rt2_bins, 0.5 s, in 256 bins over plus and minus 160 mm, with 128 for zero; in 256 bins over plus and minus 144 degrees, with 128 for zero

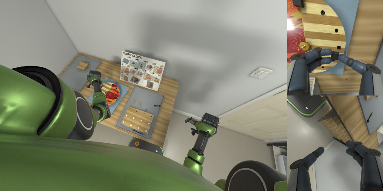R 385 -251 978, 24 35 -91, 52 74 42, 56, tips 0 -37 145, 12 36 147, -12 36 147. L 459 619 940, 0 3 -100, 14 99 3, 13, tips 0 15 129, 12 -15 130, -12 -15 130. Base. Camera 93 24 1828, 43 16 -89, 34 -94 0

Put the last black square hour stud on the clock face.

0 128 128 128 128 128 128 142 128 128 128 128 128 128 128 128 128 128 130 121 128 128 128 255 128 128 128 128 128 128 128 128 128 128 128 128
